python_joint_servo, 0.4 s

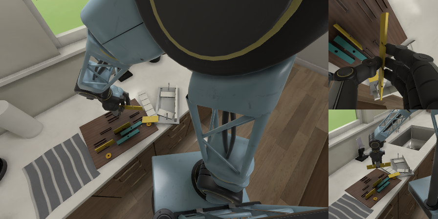R joints -62 13 -9 124 -28 39 86, 448 374 1091, 34 -10 -94, 92 -18 35, 0, tips 0 -13 175, 30 8 177, 0 8 177, -30 8 177. Torso joints 539. Camera 11 196 1677, 55 -6 -83, -11 -99 0
arm.servo_j([-1.078, 0.223, -0.156, 2.165, -0.488, 0.689, 1.496])
arm.gripper.move(0.000)
arm.move_thumb(0.000, -0.013, 0.175)
arm.move_index(0.030, 0.008, 0.177)
arm.move_middle(0.000, 0.008, 0.177)
arm.move_ring(-0.030, 0.008, 0.177)
torso.move(0.539)

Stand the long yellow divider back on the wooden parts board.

arm.servo_j([-1.055, 0.247, -0.038, 2.137, -0.440, 0.598, 1.188])
arm.move_thumb(0.000, 0.014, 0.160)
arm.move_index(0.030, -0.004, 0.172)
arm.move_middle(0.000, -0.003, 0.172)
arm.move_ring(-0.030, -0.004, 0.172)
